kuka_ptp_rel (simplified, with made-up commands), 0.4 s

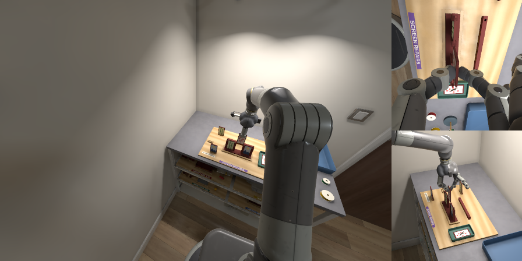R joints -15 32 -9 81 -16 73 -8, 694 93 207, 9 -1 -100, 99 -11 9, 0, tips 0 -12 176, 30 103 174, 0 10 178, -30 99 175. Torso joints 766. Camera 19 184 783, 70 24 -67, 32 -95 0

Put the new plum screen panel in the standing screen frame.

PTP_REL {A1 0.03, A2 0.20, A3 0.04, A4 0.39, A5 0.28, A6 -0.74, A7 0.23}
